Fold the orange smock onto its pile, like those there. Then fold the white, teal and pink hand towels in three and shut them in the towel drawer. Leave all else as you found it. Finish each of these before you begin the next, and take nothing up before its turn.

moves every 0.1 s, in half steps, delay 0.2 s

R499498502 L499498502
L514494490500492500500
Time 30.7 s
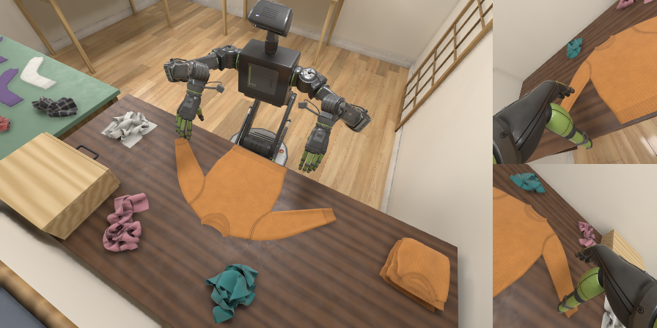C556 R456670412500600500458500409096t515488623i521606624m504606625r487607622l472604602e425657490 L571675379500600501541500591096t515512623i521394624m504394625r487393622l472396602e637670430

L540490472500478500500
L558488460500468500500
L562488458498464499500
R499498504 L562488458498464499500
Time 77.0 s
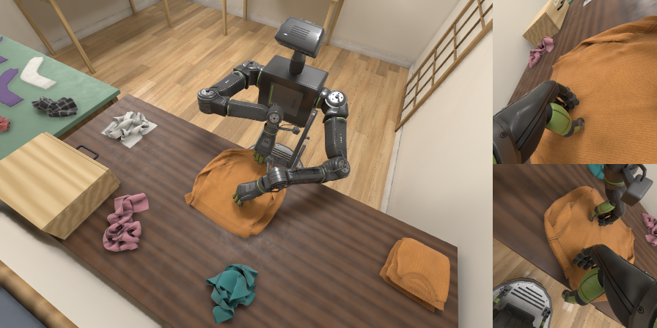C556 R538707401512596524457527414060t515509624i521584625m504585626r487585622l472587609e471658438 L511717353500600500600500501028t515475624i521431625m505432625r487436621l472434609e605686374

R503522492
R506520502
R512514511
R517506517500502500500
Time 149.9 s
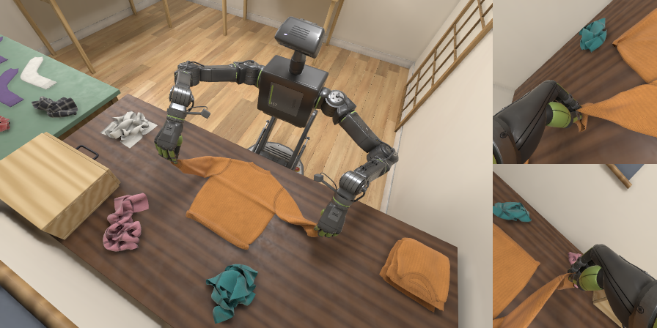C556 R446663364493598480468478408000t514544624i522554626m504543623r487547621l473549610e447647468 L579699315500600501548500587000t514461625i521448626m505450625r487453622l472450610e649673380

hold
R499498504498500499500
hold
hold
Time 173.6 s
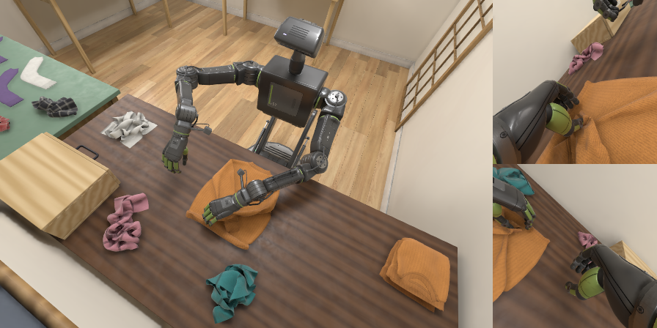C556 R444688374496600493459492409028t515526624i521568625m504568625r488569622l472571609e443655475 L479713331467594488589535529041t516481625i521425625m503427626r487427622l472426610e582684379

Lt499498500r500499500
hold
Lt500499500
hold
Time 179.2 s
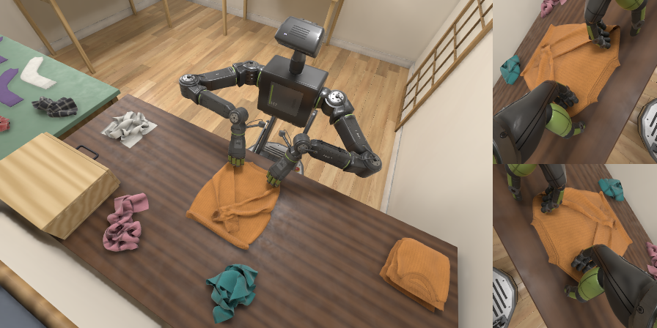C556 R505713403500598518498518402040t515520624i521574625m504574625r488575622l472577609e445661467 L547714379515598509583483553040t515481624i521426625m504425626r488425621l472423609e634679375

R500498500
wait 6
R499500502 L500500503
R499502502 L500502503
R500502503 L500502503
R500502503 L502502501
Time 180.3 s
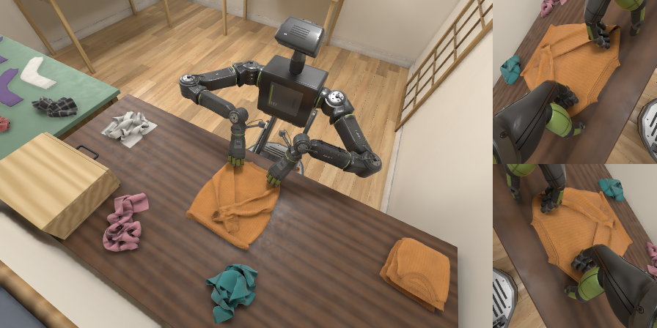C556 R505713403500598518498518402040t515520624i521574625m504574625r488575622l472577609e445661467 L547714379515598509583483553040t515481624i521426625m504425626r488425621l472423609e634679375

R500502503 L502502501
R500502503 L500502503
R500502503 L500502503
R500502503
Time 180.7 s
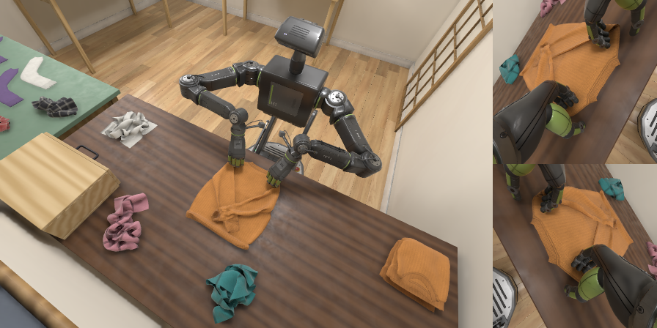C556 R505714403500598518498518402040t515520624i521574625m504574625r488575622l472577609e445662467 L547715379515599509583483553040t515481624i521426625m504425626r488425621l472423609e635680376

R500502503
R500502503
hold
Lm499500499
hold
Rm500501501
R503502507 L504502505
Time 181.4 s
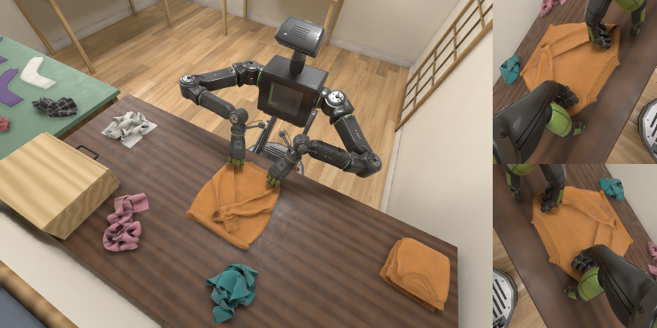C556 R505714403500598517498517402040t515520624i521574625m504574625r488575622l472577609e445662467 L547715379514599509583483553040t515481624i521426625m504426625r488425621l472423609e635680376

R507502515 L510502514i501500501m501500501
R510502520i500500501 L512500521
R511500523 L513500524
R513500524 L513500524
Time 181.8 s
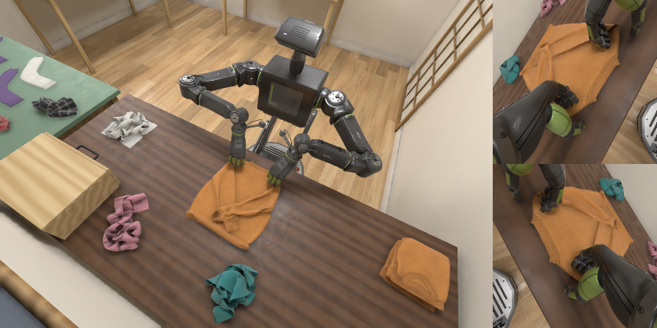C556 R506714405500599517498517402040t515519624i521574625m504574625r488575622l472577609e445662468 L548715381514599509583483553040t515481624i521426625m504425625r488425621l472423609e635680376

R513500524 L513500524
R511500523 L514500525
R511498523 L514498525
R511498523 L513498524i500500499
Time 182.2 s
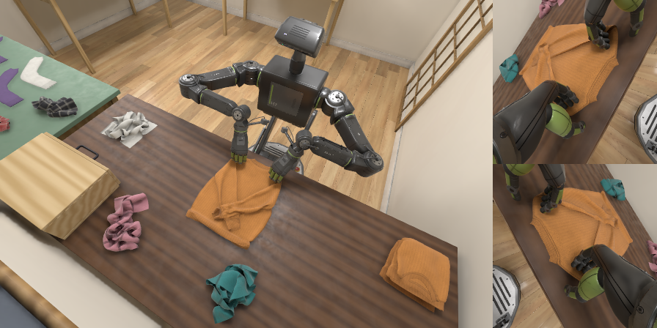C556 R509714409500598517498517402040t515519624i521575626m504575626r488575622l472577609e445662468 L551715386514599509583483553040t515481624i521426626m504426625r488425621l472423609e637680376

R514498522i500499499m500499499 L513500524
R512498521 L513498524
R512498521 L512498521i499500500
R507498517 L510498517
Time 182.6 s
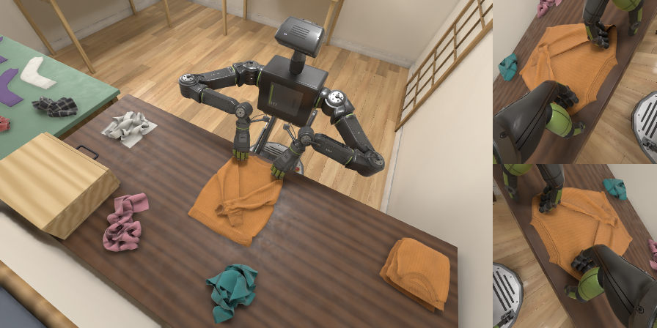C556 R511714413500598518498518402040t515519624i521574626m504574625r488575622l472577609e445662469 L553715390514599509583483553040t515481624i522426625m504426625r488425621l472423609e638680377

hold
hold
R502498501 L500500503
hold
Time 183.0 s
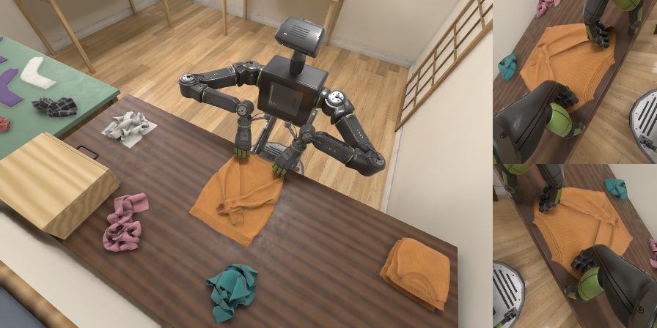C556 R512714416500598518498518402040t515519624i521574625m504574625r488575622l472577609e445662469 L555715393515599509583483553041t515481624i521425625m504426625r488425621l472423609e639680377

R502490501t500505500i500496500m500496500r500495500l500495500 L500490503t500495500i500505500m500505500r500505500l500505500
R500476503 L500476503
R496466502i500496500m500496500 L500466500
R490462500t500508499i500497500m500499500r500495500l500495500 L500464500t501492498i500503499m500502499r500506500l500505500
R475460497498500499500t500500499i500501500m500501500r500498500l500498500 L500468497499504502500t500501500i501500500m500501500r500502500l500502500
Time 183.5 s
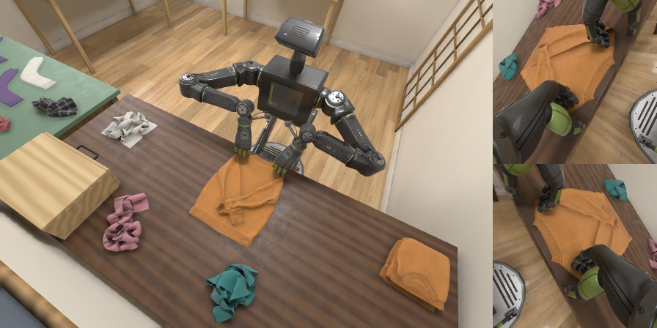C556 R512711416500598518498518402032t515523624i521571625m504571625r488571622l472573609e445659469 L555712393514598509583483553032t515477624i521430625m504430625r488429621l472427609e638678376

R455458495496502499500t500508499i500496500m500498500r500495500l500496500 L499470494498508503500t501494499i500503500m500502500r500505500l500505500
R436456493493502500500t500497500i500500501m500499500r500502500l500502500 L497472493498512503500t501490498i500506499m500503499r500497500l500498500
R425454491490502500500 L497472490499512502500t500502501i500500501m500499500
R423452491492502501500t500495501i500501500 L498472489498512503500i500498500
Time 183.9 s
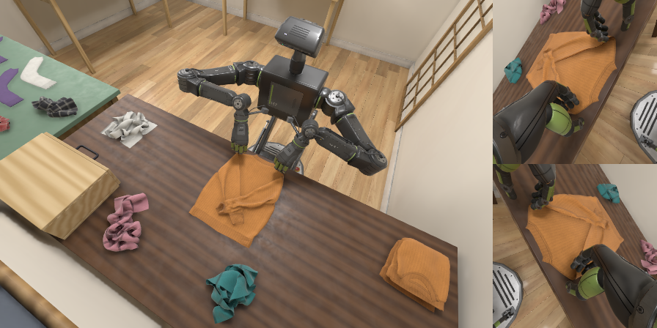C556 R505703415501599516497516401026t515528624i521568625m504570625r488567622l472569609e441657478 L555706392513599508585484550026t515473624i521432625m504432625r488434621l472431609e639676376

R423454491492502501500 L498474489498514503500i500496501r500499500
R421452490492502501500 L498476489499514504500
R421452490493502500500 L498476489499512504500t500501500
R422454489493502500500 L498474489498512503500
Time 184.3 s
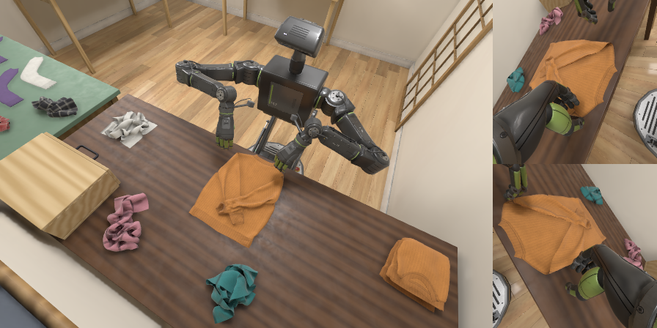C556 R488693412500600509496509401030t515524624i521569625m504569625r488570622l472571609e438656490 L554700389512599505590487541030t515475625i521431625m504430625r488430621l472429609e640674376

R422454489492502501500 L498474489498514503500
R421452490492504501500 L498474489498514503500
R423452491492504501500 L500474490499512504500
R440464494493502500500 L500480493500510503500
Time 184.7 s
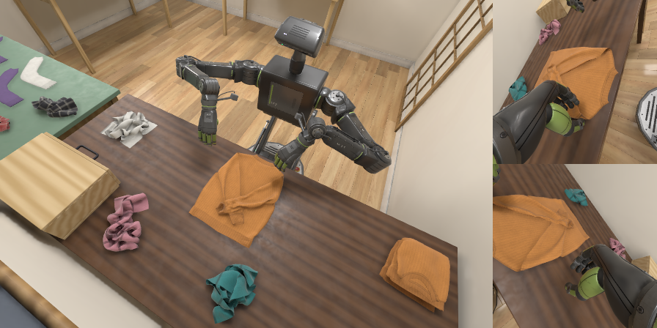C556 R470683409501600503494503400030t515524625i521569625m504569625r488570622l472571609e437655498 L553695386510599503594490532030t515476625i521431626m504430625r488430621l472428609e641672376

R472482497 L501490496
hold
hold
hold
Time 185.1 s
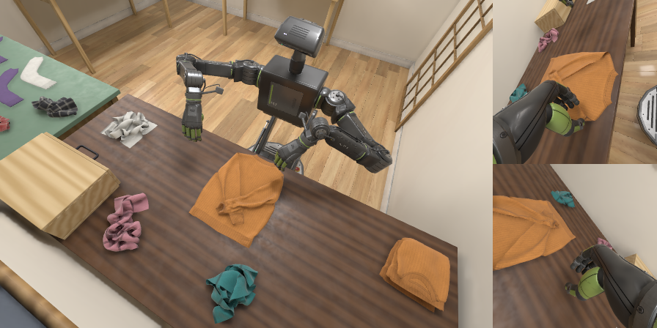C556 R460677408501600500493500400030t515524625i521569625m504569625r488570622l472571609e437655500 L553692385508600503596491527030t515476625i521431626m504430625r488430621l472428609e641672376

hold
hold
L502500501
R503498502
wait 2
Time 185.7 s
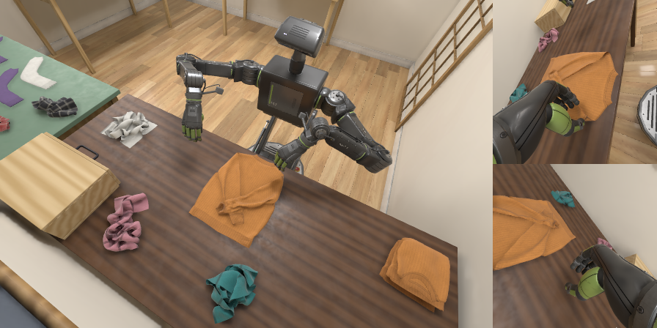C556 R460677408501600500493500400030t515524625i521569625m504569625r488570622l472571609e437655500 L553692384508600503596491527030t515476625i521431626m504430625r488430621l472428609e641672376

hold
B504502500
B515507500
B528514500
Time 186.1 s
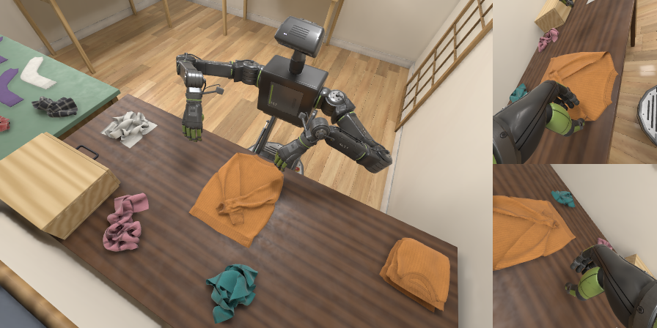C556 R460677408501600500493500400030t515524625i521569625m504569625r488570622l472571609e437655500 L553692384508600503596491527030t515476625i521431626m504430625r488430621l472428609e641672376

R501502488502500501500 B534517500
B530515501
B517508501
L501494513497500500500
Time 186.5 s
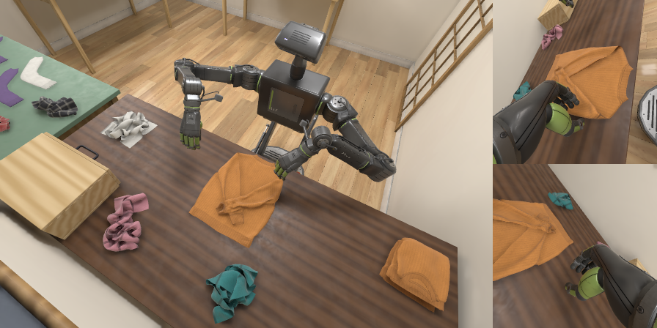C556 R460677394500600500493500400030t515524625i521569625m504569625r488570622l472571609e437655488 L552692371508600503596491527030t515476625i521431626m504430625r488430621l472428609e641672366

L502490518
hold
hold
hold
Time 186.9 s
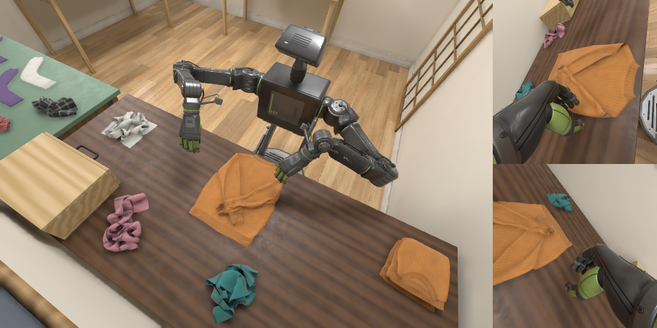C556 R460676393500600499493499400030t515524625i521569625m504569625r488570622l472572609e436655484 L553692370508600502596492527030t515476625i521431626m504430625r488430621l472428609e641672361

hold
hold
hold
hold
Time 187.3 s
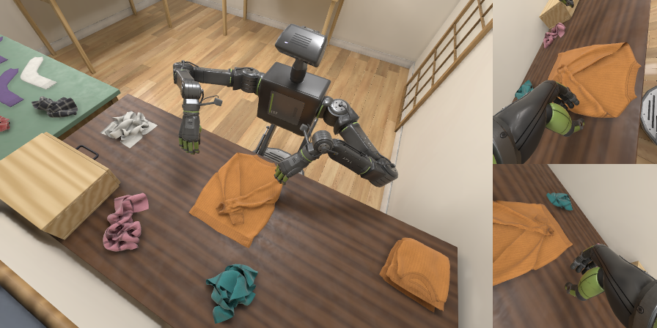C556 R460677392500600500493500400030t515524625i521569625m504569625r488570622l472572609e436655484 L552692368508600502596491527030t515476625i521431626m504430625r488430621l472428609e640672361

hold
hold
R504498498500502497500
R510498497499504492500
R512500497498506489500
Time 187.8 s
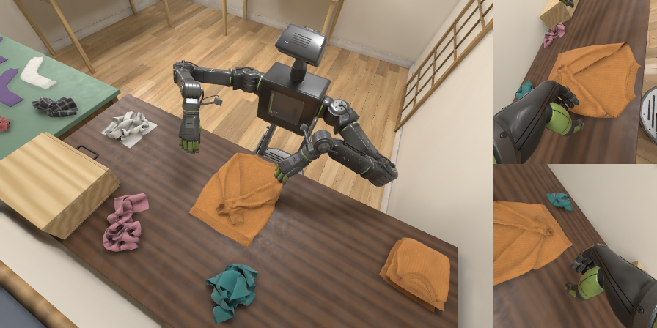C556 R460677392501600500493500400030t515524625i521569625m504569625r488570622l472572609e436655483 L552692369508600502596491527030t515476625i521431626m504430625r488430621l472428609e640672361

R515500493497508483500
R520498490496512478500
R522496486496514475500
R526496484495516469500
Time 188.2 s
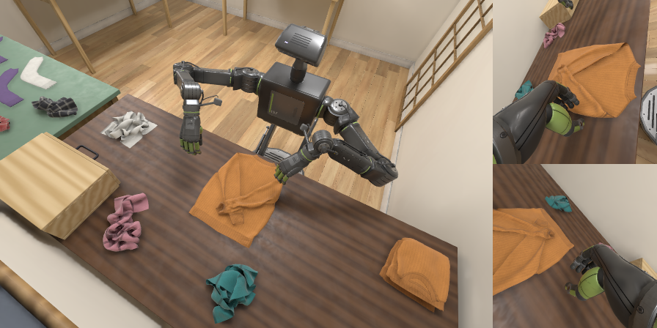C556 R462677391509600498489499401030t515524625i521569625m504569625r488570622l472572609e436656483 L552692369508600502596491527030t515476625i521431626m504430625r488430621l472428609e640672361

R530496482495520462500
R534494480496522458500
R538490478498522452500
R540488475498524444500
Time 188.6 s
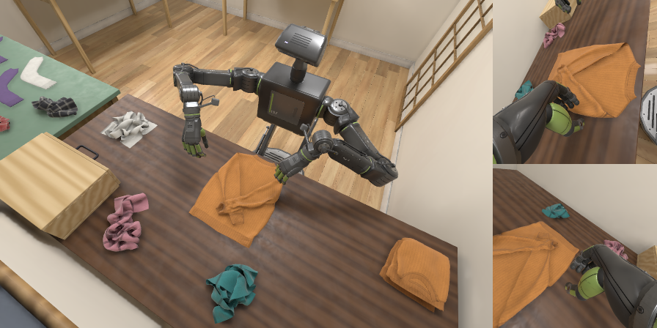C556 R469677386535593492474501403030t515524625i521569625m504569625r488570622l472572609e436659482 L552692369508600502596491527030t515476625i521431626m504430625r488430621l472428609e640672361

R547484469498526437500
R554480465500524428500
R561476463498520420500
R561476463498516420500e501528488
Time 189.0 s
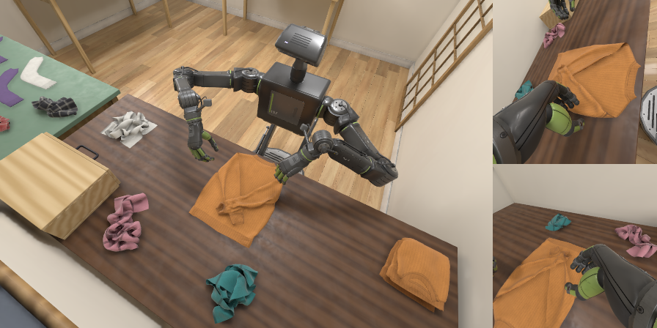C556 R478674380564575483462512408030t515524625i521569625m504569625r488570622l472572609e436662481 L552692369508600502596491527030t515476625i521431626m504430625r488430621l472428609e640672361

R558476468496512426500e501522491
R554478472492508435500e503522485
R549482473488506442500e503526485
R541488473486508448500e503522485
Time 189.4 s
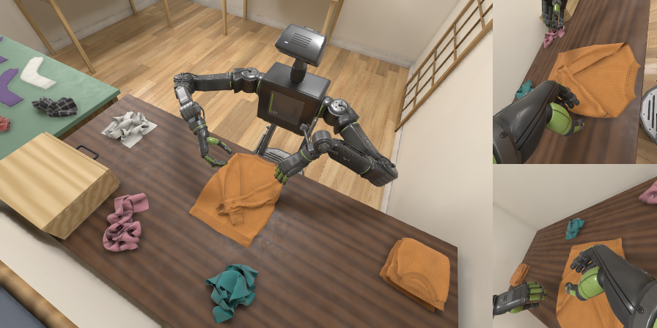C556 R494667371594522472466535413030t515524625i521569625m504569625r488570622l472572609e437668477 L552692369508600502596491527030t515476625i521431626m504430625r488430621l472428609e640672361

R532492476487512453500e506522482
R524502477489516457500e505524486
R513512475490522459500e507522480
R501520474494528461500e507520480
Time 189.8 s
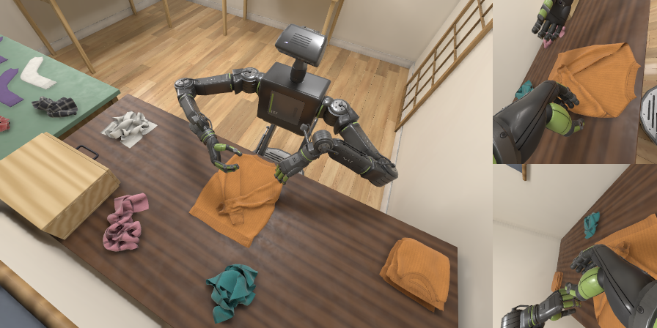C556 R501663366593487467474537411030t515524625i521569625m504569625r488570622l472572609e437672474 L552692369508600502596491527030t515476625i521431626m504430625r488430621l472428609e640672361

R487532473501534461500e507526483
R471542472509540460500
R451554469518546454500
R426556466525552441500
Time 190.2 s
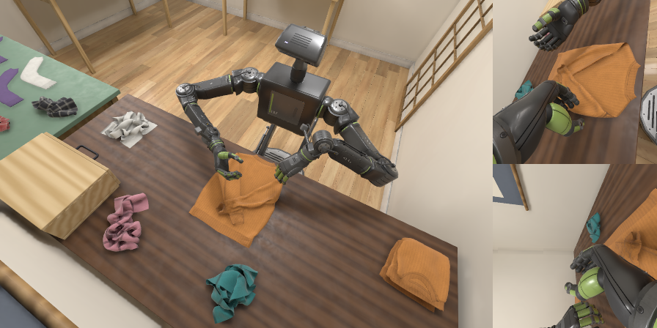C556 R501667359577459451468543415030t515524625i521569625m504569625r488570622l472572609e439677471 L552692369508600502596491527030t515476625i521431626m504430625r488430621l472428609e640672361

R396558460530560423500
R373552461530564403500
R363540468520564389500e511508471
R372526480509560384500e508494471
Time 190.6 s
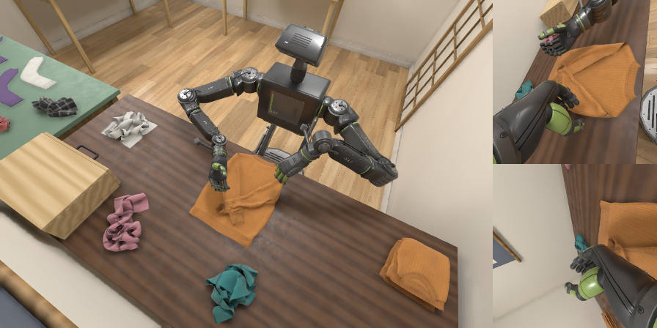C556 R483679350530447421466571439030t515524625i521569625m504569625r488570622l472572609e441681466 L552692369508600502596491527030t515476625i521431626m504430625r488430621l472428609e640672361

R391514488498558386500e507490473
R407512495493556389500e507492476
R427510499488554393500e507490476
R443510504484552395500e506488477
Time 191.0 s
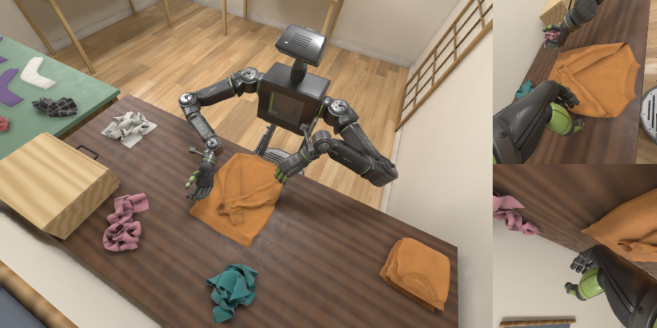C556 R453687345451463421513587452030t515524625i521569625m504569625r488570622l472572609e443682460 L552692369508600502596491527030t515476625i521431626m504430625r488430621l472428609e640672361

R459510505483552397500e506490482
R474508506483550400500e507490480
R489506505485550404500e508488479
R502506504488550403500e509488477
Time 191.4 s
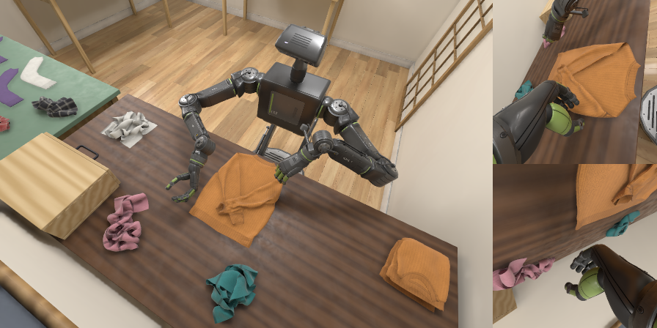C556 R438692346414513450548554431030t515524625i521569625m504569625r488570622l472572609e444679455 L552692369508600502596491527030t515476625i521431626m504430625r488430621l472428609e640672361

R513502502491548405500
R522496501497542412500e511492478
R530494499501532422500e509484477
R533490499504524432500e509482477
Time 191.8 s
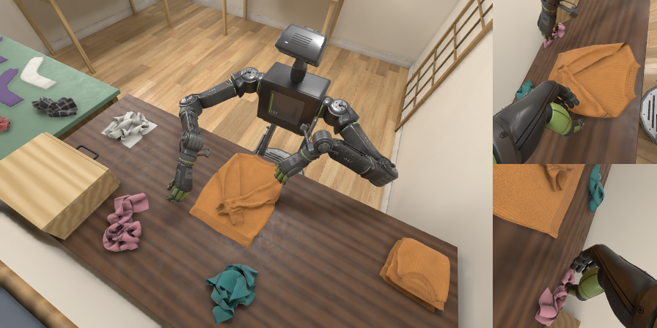C556 R439696347437575479539508408030t515524625i521569625m504569625r488570622l472572609e447677449 L552692369508600502596491527030t515476625i521431626m504430625r488430621l472428609e640672361

R534490497508514444500e511488481
R531490495508504454500e514492478
R528490495508496464500e515494476
R524490497507490473500e511488481
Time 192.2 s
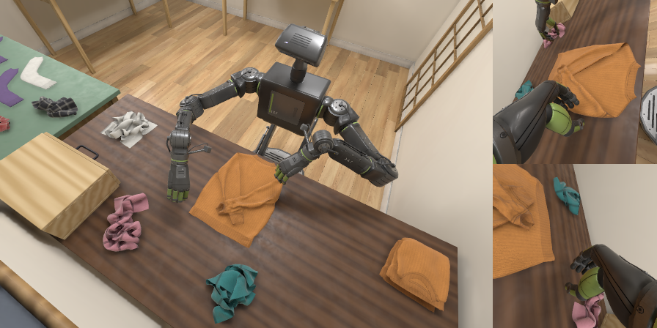C556 R448695347476597490526497403030t515524625i521569625m504569625r488570622l472572609e449674445 L552692369508600502596491527030t515476625i521431626m504430625r488430621l472428609e640672361

R522492496504486481500e510488483
R518494498502484487500e509490484
R516496499501484491500e509492484
R511492498500486493500e509494487
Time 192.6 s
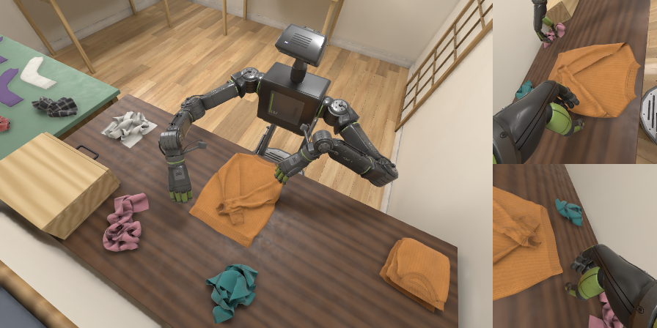C556 R453694346495600494531496405030t515524625i521569625m504569625r488570622l472572609e451672442 L552692369508600502596491527030t515476625i521431626m504430625r488430621l472428609e640672361

R508494499499488494500e507494490
R508496499498492496500
R504496501500494497500
R503498502
